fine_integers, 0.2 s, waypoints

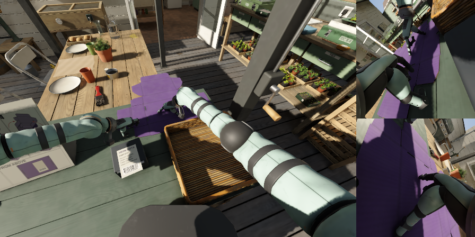R 626 46 6, 16 -7 -99, 35 94 -1, 80, tips 11 -21 98, 23 107 95, 5 36 63. L 503 222 24, 11 -16 -98, -76 63 -19, 28, tips 13 -11 91, 13 -67 91, 5 -36 62. Base. Head 0 45. Camera 130 2 577, 63 0 -78, 0 -100 0
62579,4593,585,5239,29265,-623,8004,1072,-2123,9808,2337,10660,9495,500,3622,6280,50252,22213,2428,-13067,28008,-2982,2839,1333,-1088,9059,1316,-6741,9107,499,-3634,6192,0,0,0,-9,7795

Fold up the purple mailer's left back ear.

62627,3523,2124,5204,29263,-561,8023,1072,-2223,9808,2337,10760,9495,499,3621,6270,54178,24617,3803,-12754,27070,-2731,2813,1323,-1069,9054,1310,-6756,9110,498,-3632,6270,9,-7,-4,14,7792
